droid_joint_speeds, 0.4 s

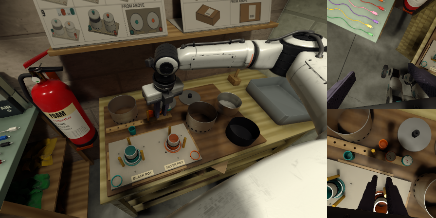R joints 89 45 -94 108 79 -81 65, 481 -188 903, 17 0 -98, -1 -100 0, 21. L joints 146 68 -112 106 -62 113 -115, 350 360 1158, 0 0 -100, 42 -91 0, 128. Torso joints 360. Base. Head -26 47. Camera 142 -35 1329, 61 -30 -73, -44 -90 0

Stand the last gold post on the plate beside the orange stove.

[-0.05, -0.53, 0.05, -0.82, 0.02, -0.03, 0.05, 0.84, 0.00, 0.00, 0.00, 0.00, 0.00, 0.00, 0.00, 0.00, -0.001, 0.000, 0.000, 0.000, 0.00, 0.00]
